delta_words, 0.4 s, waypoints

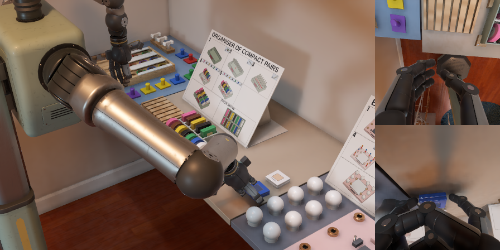R 155 1003 1166, 43 84 32, -52 -6 85, 62, tips 0 -49 139, 23 -44 48, 0 31 146, -23 -45 45. L -260 853 1612, 0 100 0, 54 0 -84, 10, tips 0 15 145, 23 -13 147, 0 -13 147, -23 -13 146. Base. Camera 1020, -2 55 84, 100 3 0

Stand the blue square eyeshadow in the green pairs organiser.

R right 0 tipaway 0 close 27t500521500i500501500m500485500r500500499 L right 0 close 1t500499500i500500500m500500500r500500500 B500500500
